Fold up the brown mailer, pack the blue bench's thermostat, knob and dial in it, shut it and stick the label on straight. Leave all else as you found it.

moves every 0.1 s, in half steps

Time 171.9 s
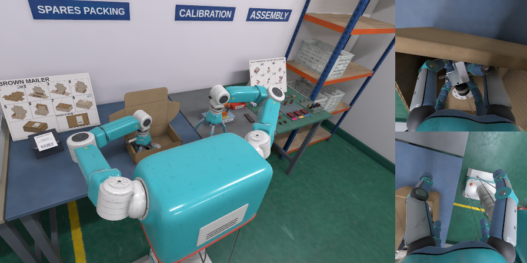C538 R538668467498600505495505400126t500428624i574500622m500572624r426500622e607623488 L456711463501600501400501508032t500517622i526500622m500472623r482500621e412654405

Rt500499500i498500501 Lt501491495i480496491m504523489r507495498
Lt500493497i485497494m503518493r505497499
Rt500501500 Lt500498499i495499499m501506499r502499500
Lt500501500i501500500m500499501r499500500
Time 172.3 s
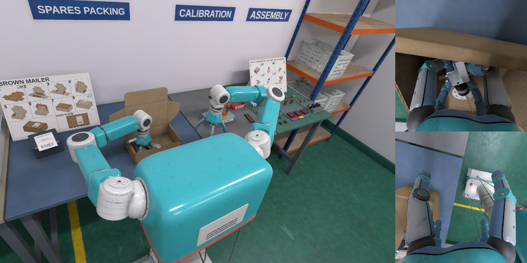C538 R538668467498600505495505400126t500427623i573500623m500573623r427500623e607623488 L456711463501600501400501508033t500518622i526500623m500471623r481500621e412654405

Lt500502500i502500500m500498500r498500500
Lt500503500i503500500m500497500r496500501
L501500498t500505500i504500500m500497500r495500501
Lt500516501i513500500m500488500r483500502
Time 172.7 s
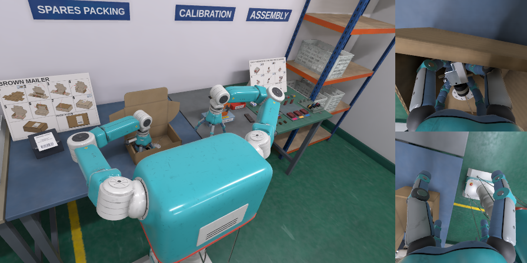C538 R538668467498600505495505400126t500428623i573500623m500573623r427500623e607623488 L456712463500600501400500508040t500521622i530500623m500468623r479500621e412654405

Lt500515501i513500500m500487499r480500501
Lt500512501i508500500m500491500r484500501
Li501500500m500499500r493500500
Li497500500m500505500r499500500
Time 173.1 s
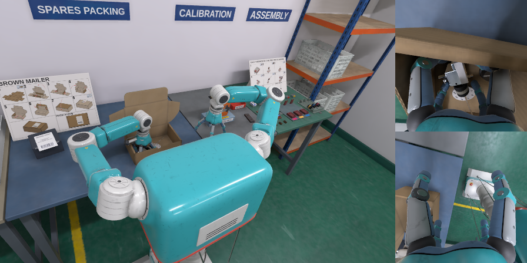C538 R538668467498600505495505400126t500427623i573500623m500573623r427500623e607623488 L456712463500600500400500508065t500536623i540500623m500457623r461500623e412654405

Lt500501500r501500500
R496496502500496500500t500504500i496500500m500496500r505500501 L501492498
R473488526500478504500t500512500i488500500m500488500r513500501 L501464498
R447482550498460508500 L501436498
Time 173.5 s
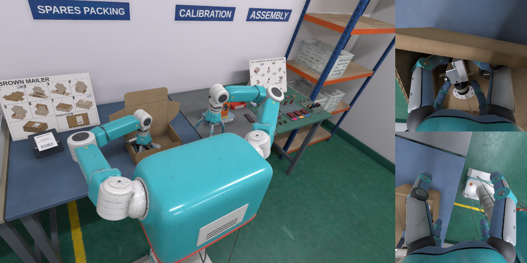C538 R536667470497600504502504400123t500432624i568500624m500568624r432500624e605624489 L456709463500600500400500508061t500537623i537500623m500462623r462500623e412652406

R436478560499452509500t500510499i489500499m500490499r511500499 L500424500
R433478560499450509500t500507499i490500499m500490499r510500499 L495424497500504500500t500495500i496500500m500504500r504500500
R433476560499448509500t500506500i489500500m500489500r510500500 L478422489503528499500t500488500i488500500m500512500r511500500
R435476561498448511500t500505500i488500500m500489500r512500500 L462424482508552498500t500488500i488500500m500512500r511500500
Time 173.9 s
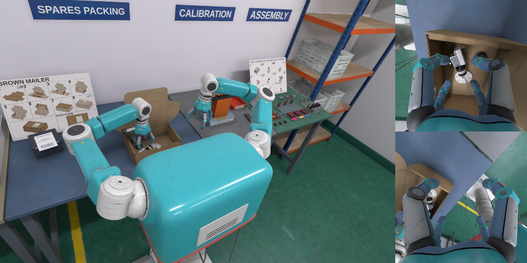C538 R521663483490599500538504408098t500444623i555500623m500555623r445500623e596627492 L454692463501600501401500517054t500532623i534500623m500465623r465500623e409643405

R436478560498450511500t500505500i487500500m500488500r512500500 L452426478509562496500t500494500i488500500m500512500r511500500
R435480561501450510500t500506500i488500500m500489500r512500500 L451424480509566496500t500495500i495500500m500505500r505500500
R439480566501448510500t500508500i488500500m500488500r512500500 L451424480510566495500i496500500m500504500r504500500
R448484571499448509500t500509500i488500500m500488500r512500500 L450426479510564495500t500497499i497500499m500503499r502500499
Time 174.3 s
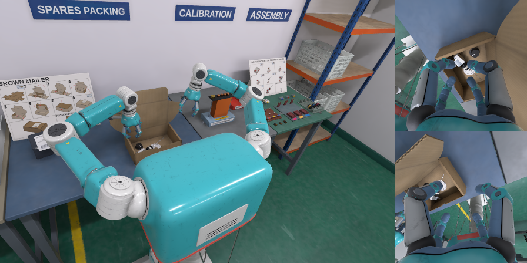C538 R507659498484598493570506429079t500450623i541500623m500542623r459500623e583630494 L443676459507599508421501561035t500524623i524500623m500475623r475500623e400636395

R455488578499450509500t500509500i488500500m500488500r512500500 L450426479511564497500t500493497i490500496m500510496r509500497
R459492583500450512500t500509500i488500500m500488500r512500500 L452428483511566497500t500499500i499500500m500501500r502500500
R465494582500452512500t500512500i488500500m500487500r512500500 L451440501509562496500t500501501
R468494576499456509500t500512500i495500500m500494500r506500500 L446452519508558498500
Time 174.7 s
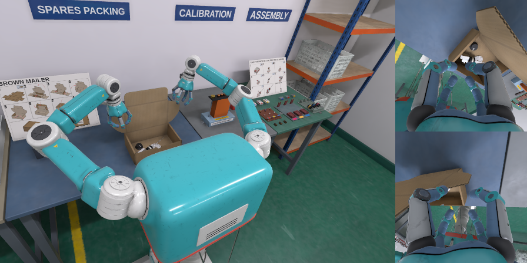C538 R497657515481597484591512459054t500462623i528500623m500529624r472500623e569629494 L432662456515598511458496591028t500521623i520500622m500479622r479500622e395631388

R479496550501470505500t500512500i495500500m500494500r506500500 L446468540508560498500r499500501
R493498519501486503500t500512500i497500500 L447482557509564496500
Rt500504499i490500497m500489497r510500497 L449490565511564497500
R503496499t500499500i499500500m500498500r501500500 L452492564511560497500
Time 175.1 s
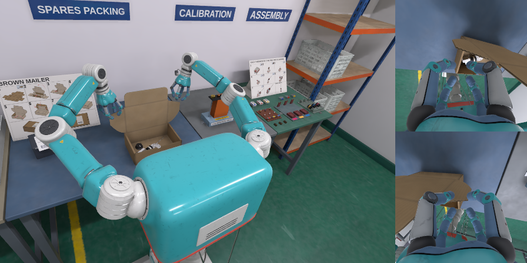C538 R495657522481596481595514473034t500475623i522500623m500523623r478500623e561628492 L420657468523597509503490599031t500522623i522500623m500478623r477500623e401629395

Rt500504499i495500498m500495498r505500498 L462496547508546498500
Rt500513496i487500494m500487494r513500494 L482498522504522500500
Rt500501500i500500501m500501500r499500500 L495498504502506501500
Rt500499501i505500502m500505502r495500502
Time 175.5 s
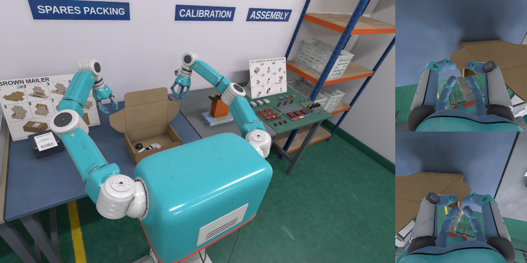C538 R495657522481596481595514473018t500482621i513500619m500513620r487500619e561628492 L415657475526596507524486596031t500522623i522500623m500478623r477500623e407627402

hold
Rt500499501r494500502
L501496498
R499512495 L505512499
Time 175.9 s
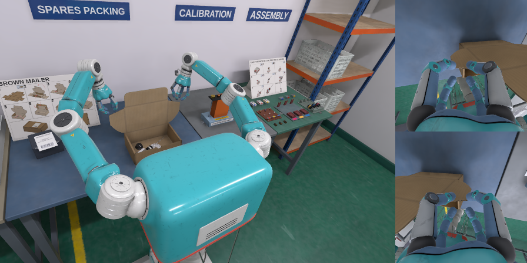C538 R495657522481596481595514473031t500477623i522500623m500522623r478500623e561628492 L415657475526596507524486596031t500522623i522500623m500478623r477500623e407627402

R494538487 L513538501500504500500
R491550483t500505500i495500500m500495500r505500500 L513550501t500494500i495500500m500505500r505500500
R493540489 L511538502
R497522493t500505500m500495500r505500500 L507522500t500494500m500505500r505500500
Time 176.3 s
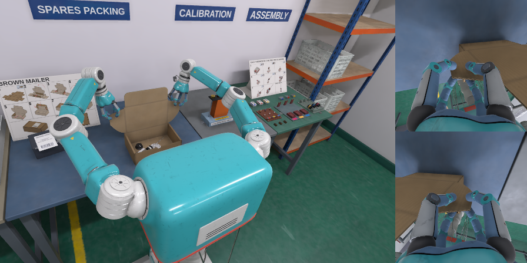C538 R493666520481596481595514473026t500480623i520500623m500519623r480500623e563633493 L418666475526596507525487596025t500519624i519500623m500480623r480500623e406632401

R499508495t500505500i495500500m500494500r505500500 L505510499t500494500i495500500m500505500r505500500
R499502497t500505500i495500500m500494500r505500500 L503502499t500494500i495500500m500505500r505500500
Rt500505500i495500500m500494500r505500500 L503498499501502498500t500494500i495500500m500505500r505500500
Rt500505500i495500500m500494500r506500500 Lt500494500i495500500m500505500r505500500
